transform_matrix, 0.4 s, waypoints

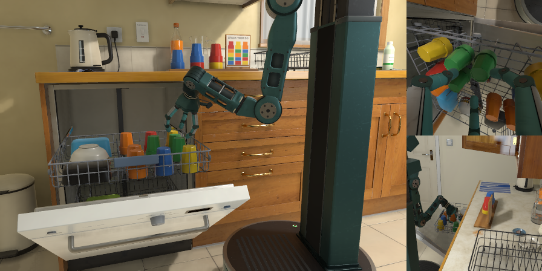R 407 -196 686, 30 -26 -92, 20 96 -20, 69, tips 0 -43 152, 37 21 152, -37 22 153. Base. Camera 440 983 890, -10 -98 -19, -99 11 -1
matrix: -0.933 0.205 0.296 0.407 0.128 0.958 -0.258 -0.196 -0.337 -0.203 -0.920 0.686; gripper: 0.069; thumb: 0.000 -0.043 0.152; index: 0.037 0.021 0.152; middle: -0.037 0.022 0.153
base: 0.000 0.000 0.000

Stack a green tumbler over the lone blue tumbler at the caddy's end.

matrix: -0.933 0.205 0.297 0.409 0.131 0.959 -0.250 -0.195 -0.336 -0.194 -0.922 0.662; gripper: 0.057; thumb: 0.000 -0.036 0.152; index: 0.032 0.019 0.152; middle: -0.031 0.018 0.153
base: 0.000 0.000 -0.001
